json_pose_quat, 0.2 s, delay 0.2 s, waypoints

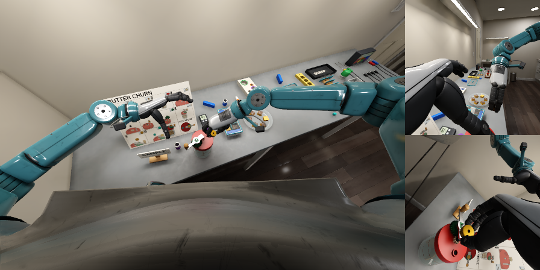R 359 -62 255, 9 16 -98, -18 97 14, 20, tips 14 28 125, 24 62 126, 6 63 125. L 364 61 352, -24 -75 -62, -74 56 -38, 96, tips 15 28 113, 21 -120 114, 4 -121 116. Base. Head -3 61. Camera 79 -3 742, 49 -2 -87, -5 -100 0
{"right": {"position": [0.359, -0.062, 0.255], "rotation": [0.054, -0.086, 0.992, 0.075], "gripper": 0.020, "thumb": [0.014, 0.028, 0.125], "index": [0.024, 0.062, 0.126], "middle": [0.006, 0.063, 0.125]}, "left": {"position": [0.364, 0.061, 0.352], "rotation": [0.278, 0.328, -0.837, 0.337], "gripper": 0.096, "thumb": [0.015, 0.028, 0.113], "index": [0.021, -0.120, 0.114], "middle": [0.004, -0.121, 0.116]}, "base": [0.000, 0.000, 0.000], "head": [-0.047, 1.062]}

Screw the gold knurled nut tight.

{"right": {"position": [0.367, -0.017, 0.257], "rotation": [0.024, -0.301, 0.953, 0.029], "gripper": 0.006, "thumb": [0.017, 0.045, 0.120], "index": [0.022, 0.052, 0.123], "middle": [0.006, 0.057, 0.122]}, "left": {"position": [0.364, 0.074, 0.318], "rotation": [0.304, 0.478, -0.722, 0.398], "thumb": [0.016, 0.029, 0.113], "index": [0.022, -0.121, 0.115], "middle": [0.004, -0.122, 0.116]}, "head": [-0.045, 1.061]}
